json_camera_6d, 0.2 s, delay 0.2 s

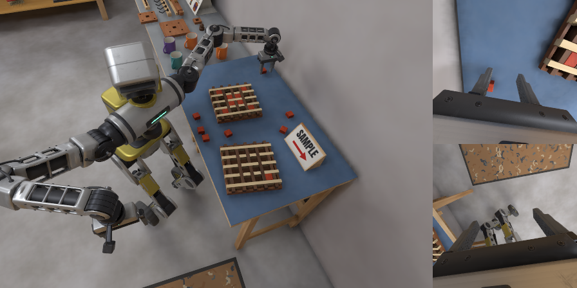R -281 260 770, -3 56 83, -94 28 -22, 110. L 274 -406 1376, -2 57 82, -95 24 -19, 50. Base. Camera 983, 3 -56 -83
{"right": {"position": [-0.281, 0.260, 0.770], "rotation": [0.353, 0.783, -0.512, -0.935, 0.275, -0.223], "gripper": 0.110}, "left": {"position": [0.274, -0.406, 1.376], "rotation": [0.306, 0.788, -0.534, -0.952, 0.240, -0.192], "gripper": 0.050}, "base": [0.000, 0.000, 0.000]}

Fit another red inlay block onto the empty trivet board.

{"right": {"position": [-0.280, 0.260, 0.770], "rotation": [0.353, 0.783, -0.512, -0.935, 0.275, -0.223], "gripper": 0.110}, "left": {"position": [0.279, -0.461, 1.430], "rotation": [0.329, 0.787, -0.521, -0.944, 0.255, -0.211], "gripper": 0.050}, "base": [0.000, 0.000, 0.000]}
